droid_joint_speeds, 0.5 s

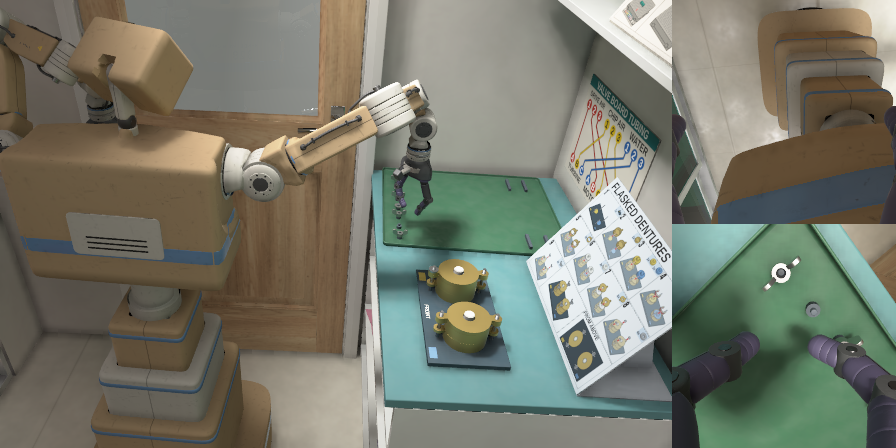R joints -2 123 -17 90 -68 33 45, 256 -625 89, -1 0 -100, 67 74 0, 31, tips 0 -24 146, 0 24 147. L joints 139 19 -80 140 -65 46 -44, 185 129 172, 0 0 -100, 0 -100 0, 126, tips 0 75 146, 0 -74 147. Torso joints 432. Base. Camera -1009 -487 895, 82 4 -57, 7 -100 4

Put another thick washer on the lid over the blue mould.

[-1.06, 0.28, 0.61, -0.54, 0.36, 0.31, -0.07, 0.75, 0.000, 0.000, 0.000, 0.000, 0.000, 0.000, 0.00, 0.00, 0.01, 0.00, 0.00, 0.00, 0.01, 0.00, 0.000, 0.000, 0.000, 0.000, 0.000, 0.000, 0.000, 0.000, 0.000, 0.000]
